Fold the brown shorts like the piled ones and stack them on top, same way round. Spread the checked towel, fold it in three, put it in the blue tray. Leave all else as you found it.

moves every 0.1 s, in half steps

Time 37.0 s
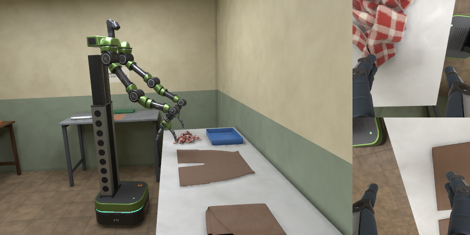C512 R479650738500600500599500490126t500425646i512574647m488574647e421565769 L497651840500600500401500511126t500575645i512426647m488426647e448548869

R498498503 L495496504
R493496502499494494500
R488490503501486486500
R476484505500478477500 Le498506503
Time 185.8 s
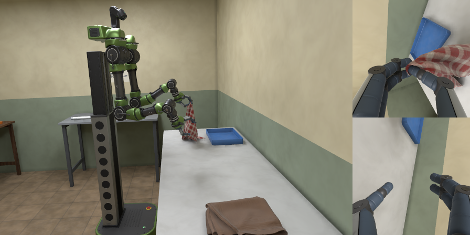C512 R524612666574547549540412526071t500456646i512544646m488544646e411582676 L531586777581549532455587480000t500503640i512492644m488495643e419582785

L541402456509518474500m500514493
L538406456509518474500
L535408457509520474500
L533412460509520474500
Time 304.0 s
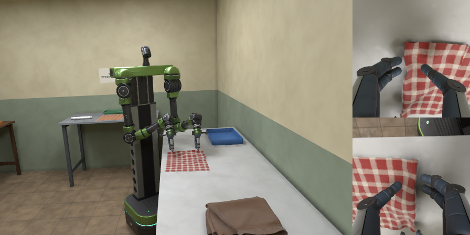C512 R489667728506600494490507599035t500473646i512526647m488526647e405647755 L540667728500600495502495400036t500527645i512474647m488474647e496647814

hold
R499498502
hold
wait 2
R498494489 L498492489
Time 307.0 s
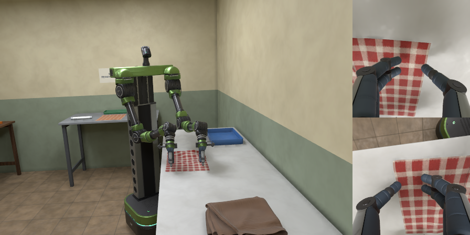C512 R488668657501600498500502600038t500472646i512527647m488527647e428640732 L541668656500600499499499400038t500528645i512473647m488473647e514623756

R499502484 L499502484
L499500492
hold
hold
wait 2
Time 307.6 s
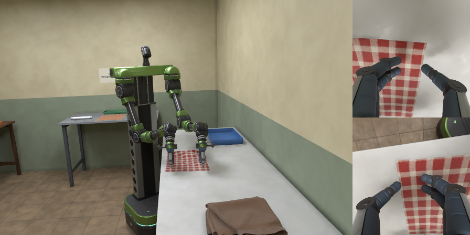C512 R488669655501600498502502600038t500472646i512527647m488527647e429640731 L541669654500600498499498400038t500528645i512473647m488473647e515621754

hold
L500498503
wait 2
R499502502 L500502503
R499508502502502501500 L500506503
R499514502 L500512503503500500500
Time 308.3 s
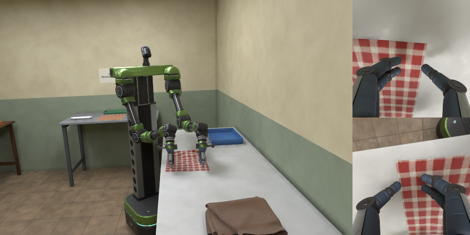C512 R488670655500600499502501600038t500472646i512527647m488527647e429640731 L541669654500600498499498400038t500528645i512473647m488473647e515621755

R499518502 L500518500
R499522502503500500500 L500522500
R499524502 L499524502502502501500
R500524503503500500500 L499522502
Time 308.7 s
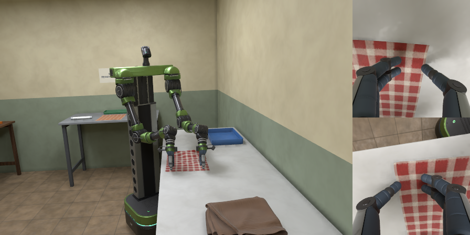C512 R488674655500600500502500600038t500472646i512527647m488527647e428640731 L541674654500600500498500400038t500528645i512473647m488473647e515620754

R500522503 L499522502503502500500
R499518504503500500500 L499518502
R499512502 L499512502
hold
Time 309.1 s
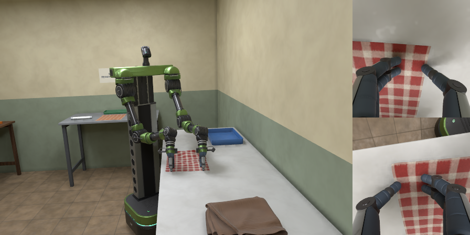C512 R488676655500600501502499600038t500472646i512527647m488527647e428640731 L541676654500600501497501400038t500528645i512473647m488473647e515620753

R499506502t500501500i500499500m500499500 Lm500501500
R499506504t500505499i500496499m500496499 Lt500494499i500505499m500505499
Rt500511497i500492498m500491498 L499506504t500487496i500510497m500510497
R500506507t500519494i500486496m500485496 L500506507t500478492i500517495m500518495
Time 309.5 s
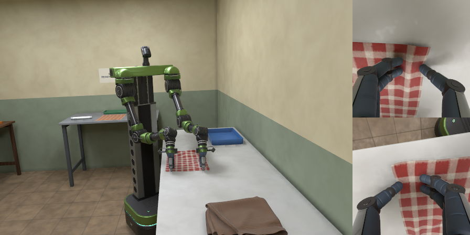C512 R488676655500600501502499600032t500475645i512524646m488524646e428640731 L541676654500600501497501400030t500524644i512476646m488476646e515619753

R498506509t500526489i500480493m500480493 L498504509502500501500t500474489i500521493m500522493
R498504509t500522491i500481494m500482494 L500500507i500517495
Rt500512496i500488497m500488497 L500498507t500491498i500510498m500510498
R500496507t500502501i500495500m500496500 L500496507t500499502i500503501m500504500
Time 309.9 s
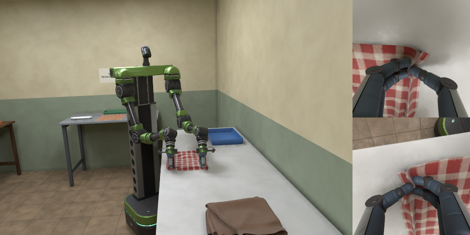C512 R488677657500600502502498600000t500495638i512509642m488508642e428640732 L541677655500600502497502400000t500505638i512492642m488492642e515620754

R498496509t500499502i500498501m500499501 L500498507501500498500t500502504i500500502m500501502
R498498509503500500500t500497503i500499501m500500501 L500498507t500503503m500500501
R500500507t500496503i500500501m500501501 L500498507t500504503i500499501m500499501
Rt500496503i500501501m500502502 L498500509t500504503i500497502m500498502
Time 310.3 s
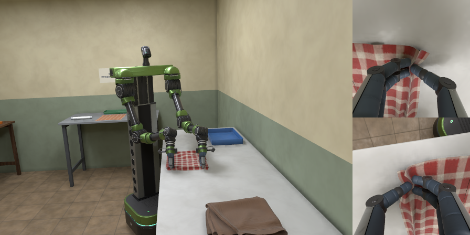C512 R488677658500600503502497600000t500492641i512509644m488508643e427640732 L541677656500600503497503400000t500508642i512492644m488492644e515621754

R500500507t500499501i500500501m500500501 L500500507t500508504i500494503m500494503
R500500507t500504499i500497500m500497500 L498500509t500508504i500495503
R500502507t500508497i500494498m500494498 L500502507502500501500i500496502m500496502
R501502506t500513494i500490496m500490496 L500504507t500498500i500502500m500503500
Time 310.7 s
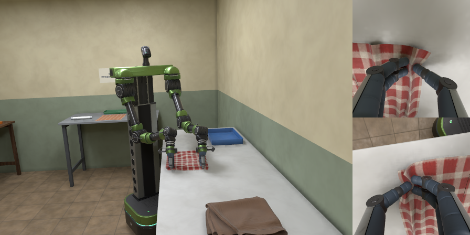C512 R488677659500600503502497600000t500492642i512508644m488507644e427641732 L541676657500600503497503400007t500512644i512487646m488487646e515622755

R501502506502500501500i500491497 L500504507503500500500t500491496i500508497m500509497
R499500504t500510495i500492497m500492497 Lt500487494i500511495m500512495
Rt500509496i500493498m500494498 Lt500490496i500509497m500509497
Rt500508497i500494498m500495498 Lt500496499i500503499m500504499
Rt500510495i500492497m500493497 Lt500495498i500504499m500505498
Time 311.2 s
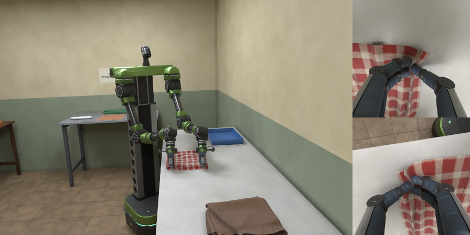C512 R488677659500600504502496600000t500493642i512507644m488506644e427641732 L541677657501600504497504400000t500506642i512493644m488493645e515622755

Rt500516491i500487494m500488494 Lt500490496i500508497m500509497
Rt500519489i500485493m500486493 Lt500487494i500510496m500511496
Rt500520489i500484493m500485493 Lt500481489i500516493m500517492
Rt500520489m500485493 Lt500479488i500517492m500518491
Lt500479487i500517491
Ri500484492 Lm500518491
Ri500483492
Rt500520488
hold
hold
Rm500485492
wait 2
R500494503 L500494503
R499486504 L499486504
R500478507 L500476507
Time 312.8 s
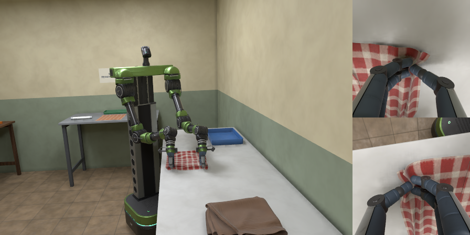C512 R488676659500600504502496600000t500494642i512507644m488505644e428641732 L541676658501600504497504400000t500506642i512494644m488494645e515622755

R498470509498500499500 L498470509
R500466510 L500466510497500500500
R499466512498500499500 L500466513
R499464514497500500500 L501464516497500500500
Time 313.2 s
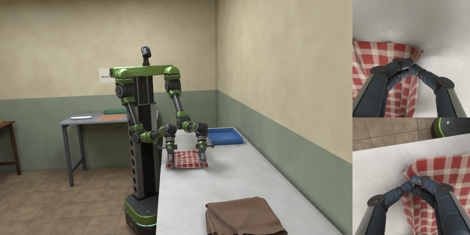C512 R488671661501600503502497600000t500494642i512507644m488505644e428641733 L541671659500600503497503400000t500506642i512494644m488494645e514623757

R500462517 L500462517497500500500
R500460523497500500500 L499460522
R501458526496498499500 L499458524497500500500
R500458530496498499500 L500458530496500499500
